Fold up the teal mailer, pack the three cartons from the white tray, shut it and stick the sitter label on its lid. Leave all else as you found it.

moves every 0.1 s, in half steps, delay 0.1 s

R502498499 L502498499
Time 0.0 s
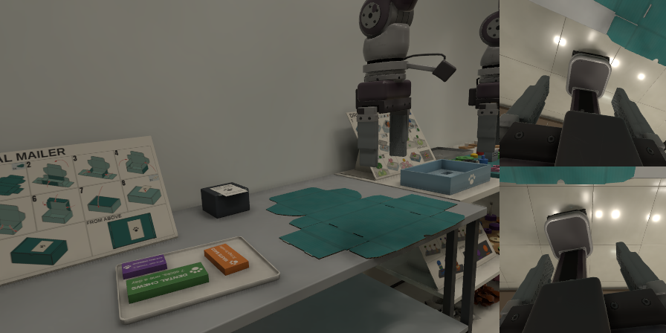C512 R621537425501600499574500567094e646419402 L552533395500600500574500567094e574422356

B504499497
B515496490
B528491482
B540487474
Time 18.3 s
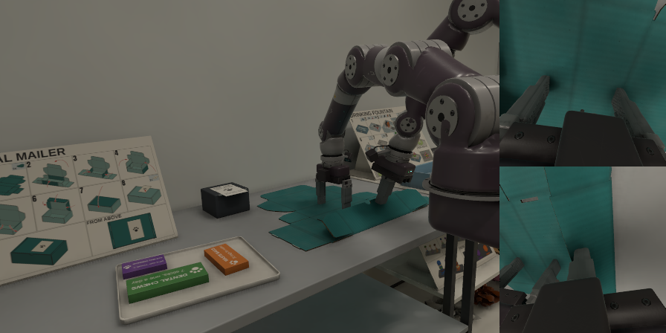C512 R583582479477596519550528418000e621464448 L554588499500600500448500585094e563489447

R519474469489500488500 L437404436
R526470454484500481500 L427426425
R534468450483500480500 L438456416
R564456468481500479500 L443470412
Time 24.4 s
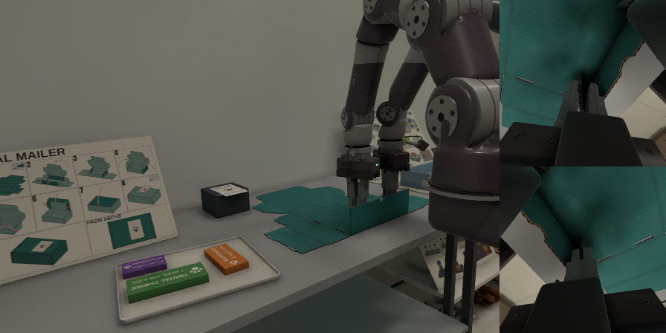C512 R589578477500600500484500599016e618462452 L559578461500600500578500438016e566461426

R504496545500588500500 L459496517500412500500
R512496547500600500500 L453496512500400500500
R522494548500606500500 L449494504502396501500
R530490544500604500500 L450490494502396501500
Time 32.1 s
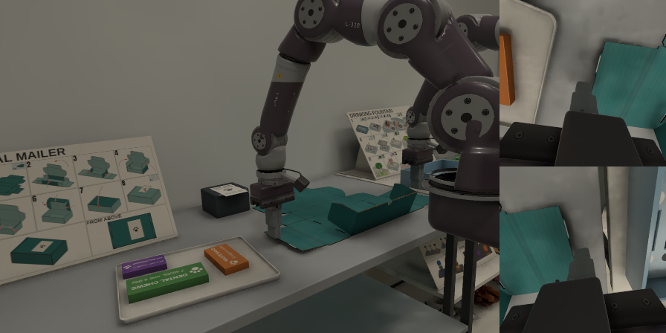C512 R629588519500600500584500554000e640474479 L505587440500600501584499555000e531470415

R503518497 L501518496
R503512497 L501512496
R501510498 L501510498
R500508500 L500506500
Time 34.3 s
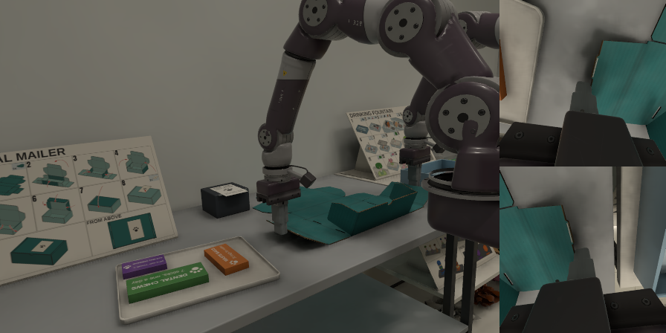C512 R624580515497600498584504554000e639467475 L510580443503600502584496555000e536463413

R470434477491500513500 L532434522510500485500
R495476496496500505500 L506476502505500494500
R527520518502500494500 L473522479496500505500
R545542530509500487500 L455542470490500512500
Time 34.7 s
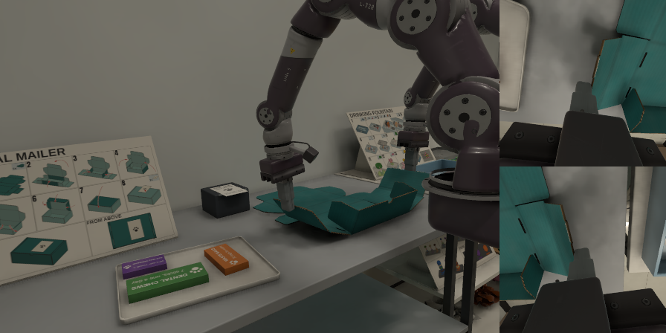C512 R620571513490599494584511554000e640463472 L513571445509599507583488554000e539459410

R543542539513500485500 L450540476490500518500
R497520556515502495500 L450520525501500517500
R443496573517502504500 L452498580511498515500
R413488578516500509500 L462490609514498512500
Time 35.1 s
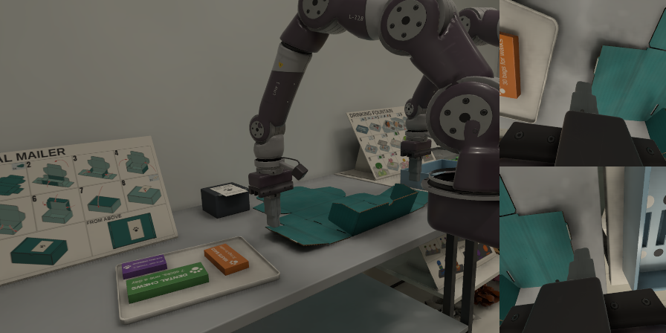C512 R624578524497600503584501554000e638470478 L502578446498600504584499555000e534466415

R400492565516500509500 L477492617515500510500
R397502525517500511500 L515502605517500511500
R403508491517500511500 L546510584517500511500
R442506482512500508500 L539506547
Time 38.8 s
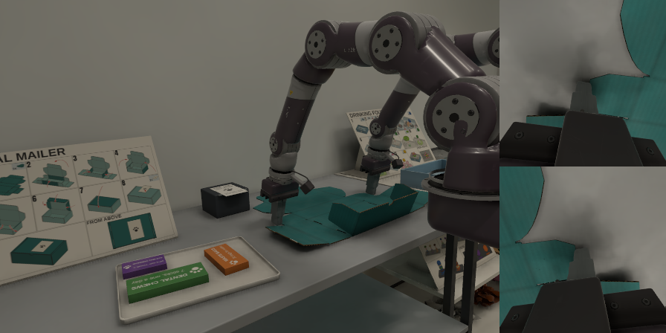C512 R594591531490598518584498553000e623483479 L508590476487598516583502555000e539479430

R488476490 L513476506
R485468487 L518468507
R480462483 L524462512
R485458487497500503500 L518458513
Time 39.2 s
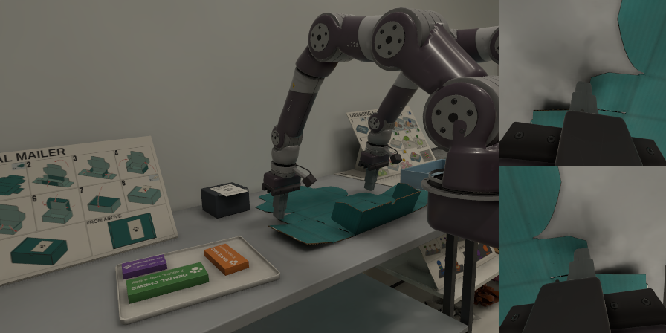C512 R592584529490598518584499554000e623478476 L511584477487598517583501555000e542474428

R498468499 L503468500
R515486510 L486484488
R527510518 L474510481
R533532520 L468532478
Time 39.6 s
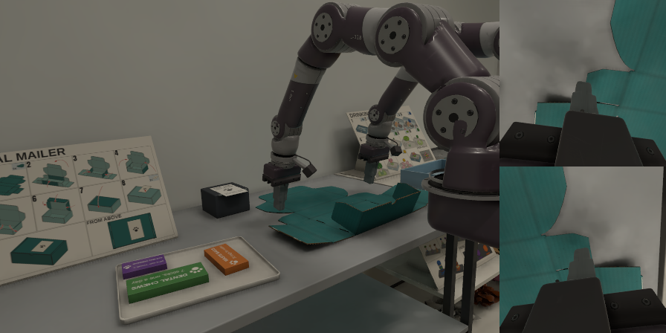C512 R593581530489598517584500554000e624475476 L510580476488598517583500555000e542472427

R521542513 L480542486
R509538502 L494538495
R503522497 L501522498
hold
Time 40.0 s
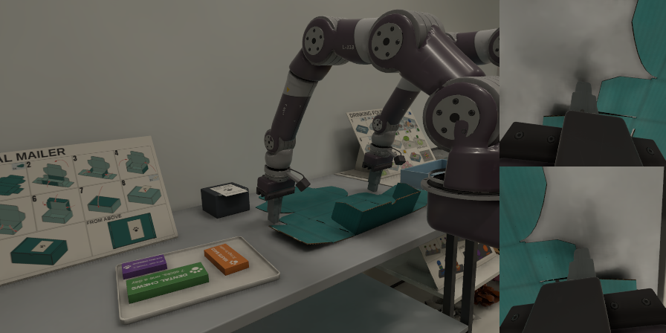C512 R597589532489598517584500554000e626481480 L506588474489598517583500555000e538477428

R500498497
hold
hold
hold
R507466504 L503466500
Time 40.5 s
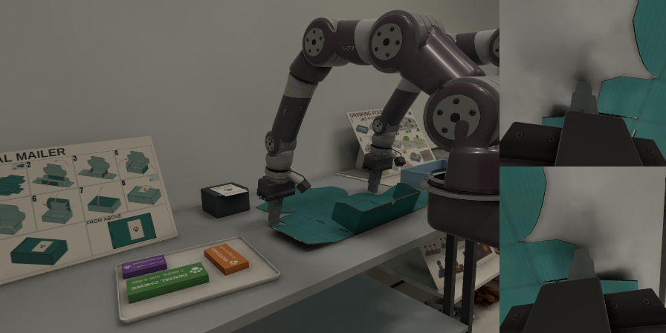C512 R596589532489598517584500554000e625482480 L506589474488598517583500555000e538478428

R513442506 L507442501
R513472506 L513472503
R510520503 L513520503
R503538503 L506536505
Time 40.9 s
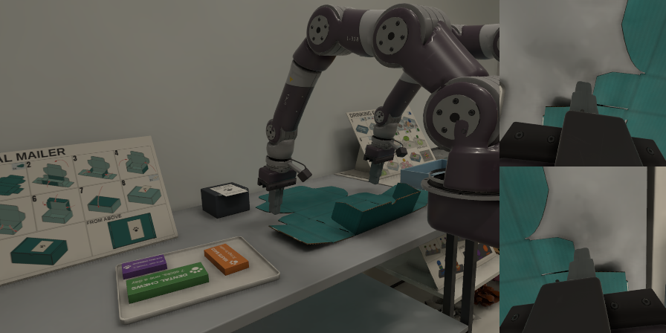C512 R598583533488598518584500554000e627477479 L507582475488598518583500555000e540473427

R499530502 L502530501
R501518498 L501518498
R504512495 L501512496
R503508497 L501508498
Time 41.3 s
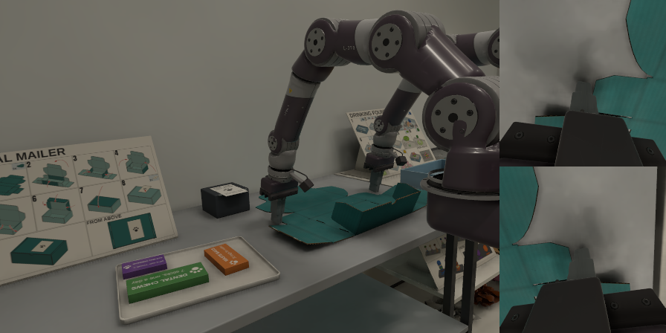C512 R599590534489598517584500554000e627483481 L508589475488598517583500555000e539478429

R500506500 L501508498
R500506500
hold
hold
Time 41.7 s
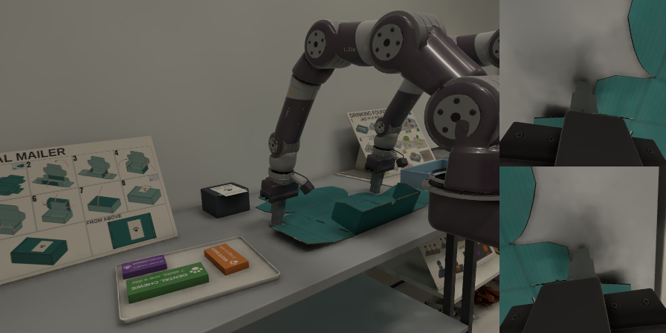C512 R599591533489598517584500554000e626483481 L508590475488598518583500555000e539479429

R494502495 L507502504
R488500492 L512500508
R483500489 L517500511
R483500489 L516500509
R489500491 L512500505
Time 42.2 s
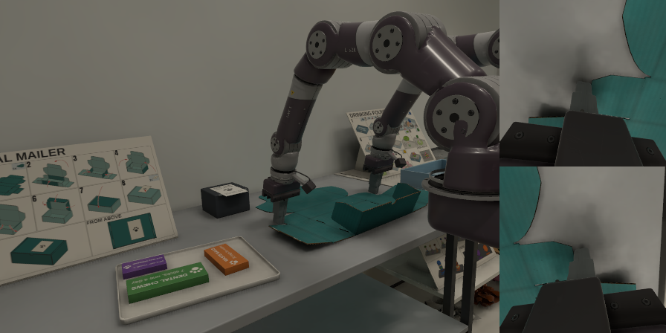C512 R597591532489598517584500554000e625483480 L510590477488598517583500555000e540479430

hold
hold
R491494492 L510494503
R491486492 L512486505
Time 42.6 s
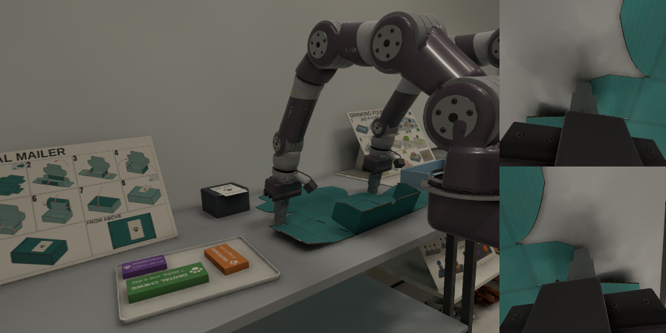C512 R597591532490598518584499554000e625483480 L510590477487598516583502555000e541479430

R489476491 L512476508
R485468487 L516468509
R480462483 L522462514
R482460484 L522460514
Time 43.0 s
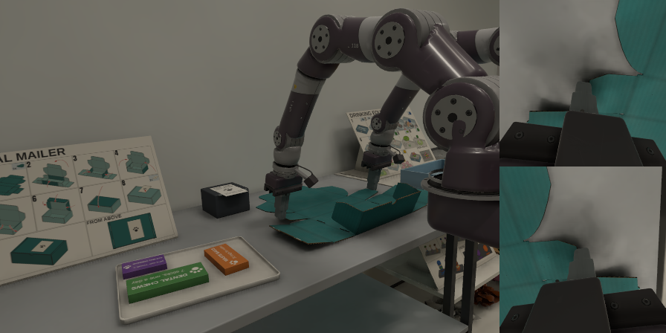C512 R595585531490598518584499554000e624478477 L512585478487598517583501555000e543474429

R498470496 L503468500
R515486507 L486484488
R527508518 L473510479
R532530522 L468532478
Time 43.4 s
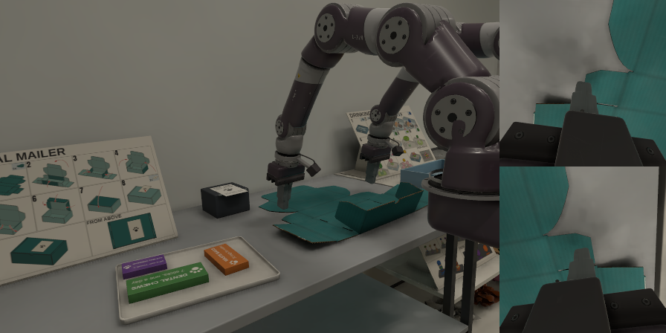C512 R594580531489598517584500554000e625476476 L513580478488598517583500555000e544472428

R521540513 L480542486
R509538502 L494538495
R501522498 L503522497
R500506497
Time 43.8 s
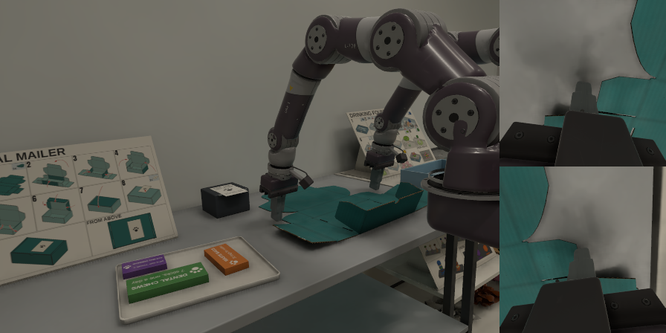C512 R599588534489598517584500554000e627481480 L508588476489598517583500555000e539477429

hold
hold
R509466502 L504466501
R515442507 L509442502
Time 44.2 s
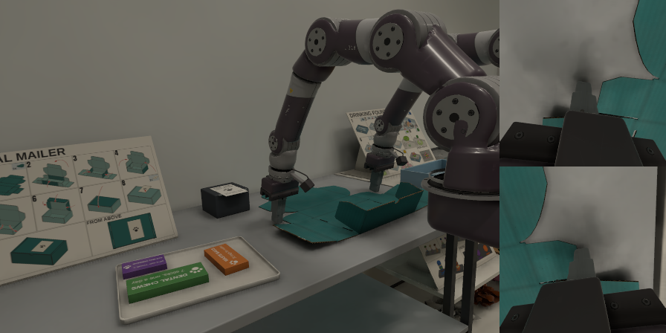C512 R599589533489598517584500554000e627480480 L508588475488598517583500555000e540476428

R515472505500498500500 L512472502
R512520502 L513520503
R505538504 L507538504
R500530503 L502528501
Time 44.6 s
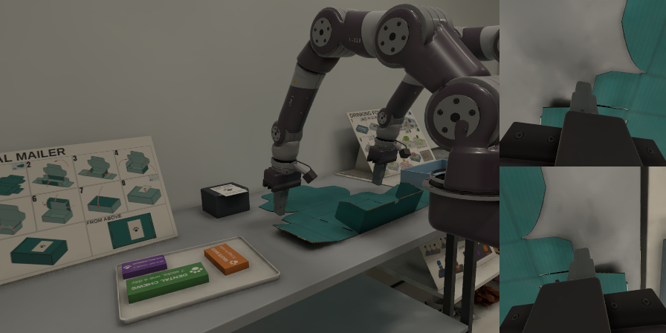C512 R601586535489598517584500554000e628481481 L511585476488598517583500555000e541476429

R500518497 L501518498
R502512494 L501512496
R503508497 L501510496
R500506500 L501508498
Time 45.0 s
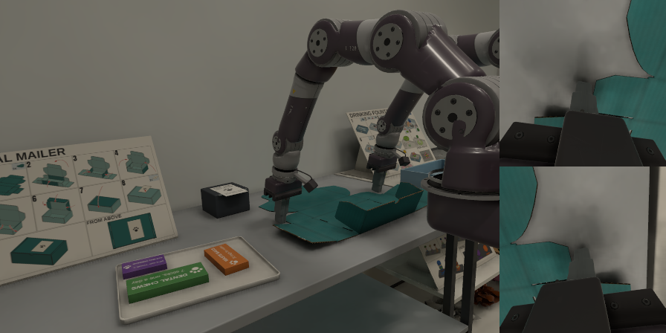C512 R601590535489598517584500554000e628483482 L511590476488598517583500555000e541478430

R500506500
hold
hold
R495502496 L507502504
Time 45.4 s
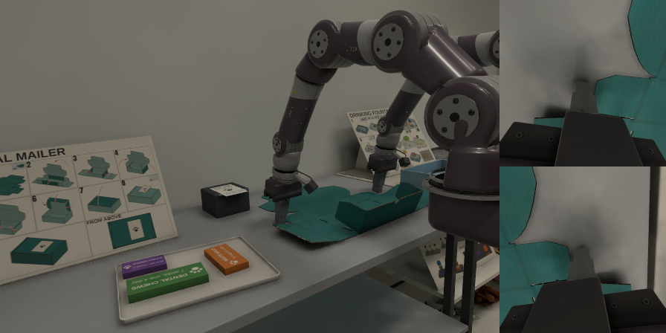C512 R601591535489598517584500554000e628483482 L511590476488598517583500555000e540479430

R488500492 L512500508
R483500489 L517498511
R483500489 L518498510
R489498491 L512498505
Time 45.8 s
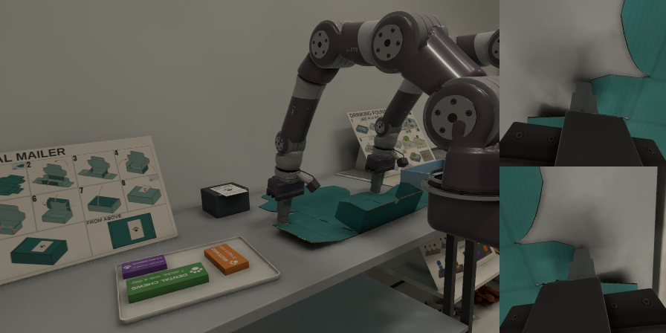C512 R599591534489598517584499554000e627483481 L513590478488598517583501555000e542479431

hold
L507500504
hold
L507498504
R491494492 L509494505
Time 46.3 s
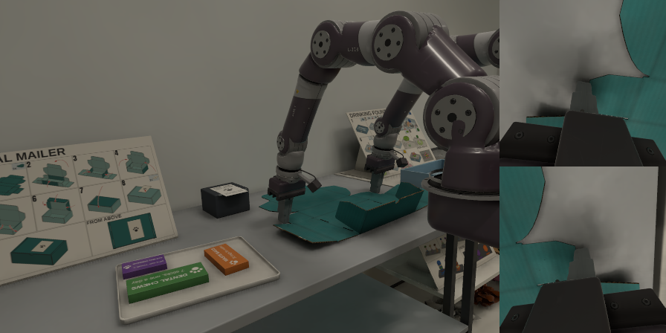C512 R599591533490598518584499554000e626483481 L513590478487598516583502555000e542479431

R491486492 L509486505
R488476490 L513476506
R485468487 L516468509
R480462483e498492493 L521462513e510474501
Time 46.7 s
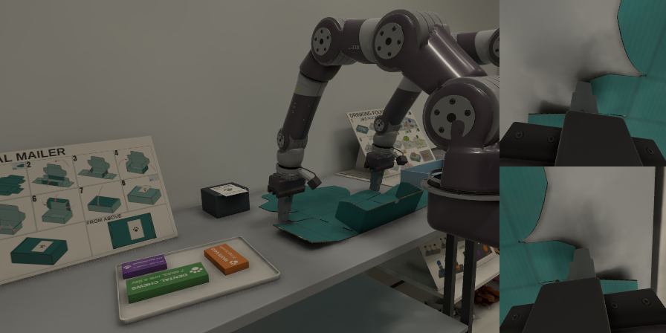C512 R598587533490598518584499555000e626480479 L514586478487598516583502555000e544476430

R485458487e500476484 L518458513e503482500
R500468497 L504470498e504484493
R516486509 L488486487e492494491
R527510518 L473510479e478508495
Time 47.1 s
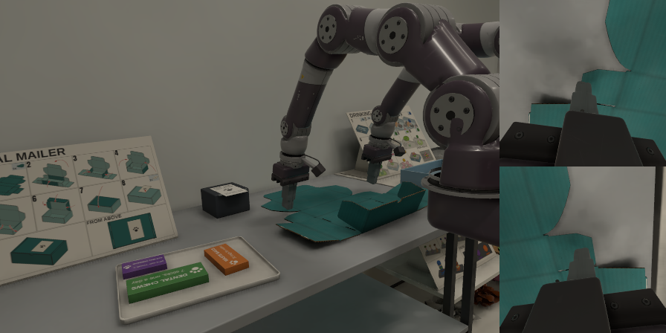C512 R596580532489598517584500554000e627476477 L516580480488598517583500555000e545471429

R530532520 L468532478e473524501
R520540514 L480540486e478530507
R507538501 L494538495e487528512
R503522497 L501520498
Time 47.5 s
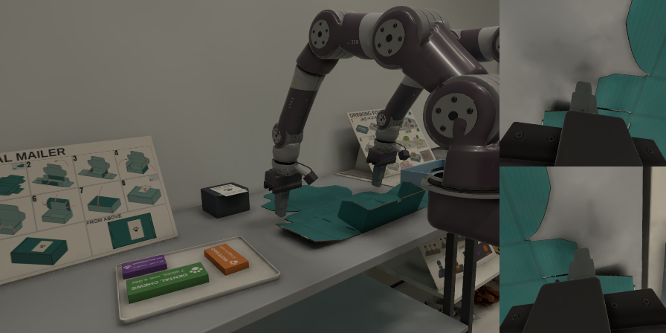C512 R601586535489598517584500554000e629480480 L511586477489598517583500555000e541475429

L503506497
hold
hold
R510490501482500487500 L510490501480500486500
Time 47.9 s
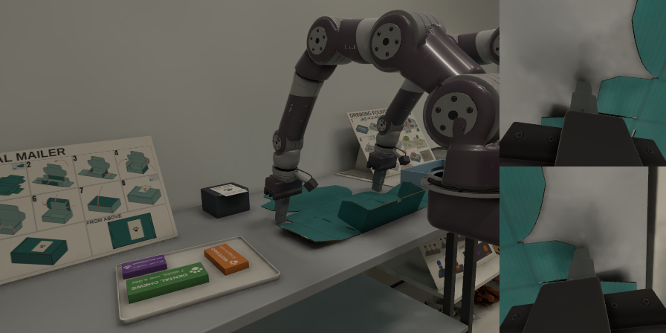C512 R601589535489598517584500554000e628482481 L511589476488598517583500555000e540477430

R520484501465500476500 L518484500465500476500
R516498503473500482500 L514496499473500482500
R507514498 L507514498
R503516497 L503516497
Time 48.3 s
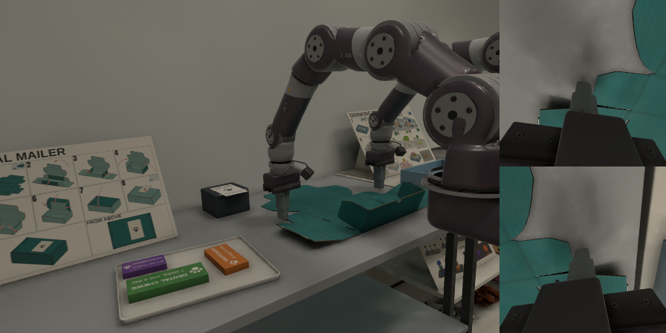C512 R604588535499600500584500554000e627487485 L513587477499600500583500555000e540481433

R501512496 L503512497
R500510497 L501510498
R500508500 L501508498
R500506500 L501506498
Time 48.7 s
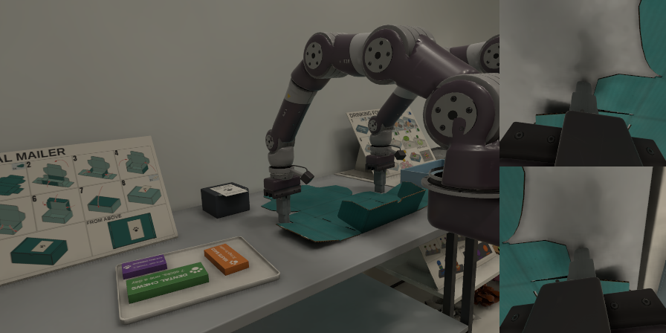C512 R604591535500600500584500554000e627489486 L513591476500600500583500555000e539484434

hold
hold
R495502496 L506502502
R488500492 L510500506
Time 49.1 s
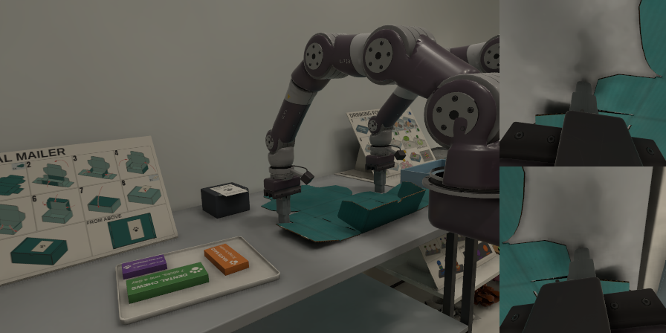C512 R604591535500600500584500554000e626490486 L513591476500600500583500555000e539484435

R485500490 L516500509
R488500490 L515500507
R492500491 L510500503
hold
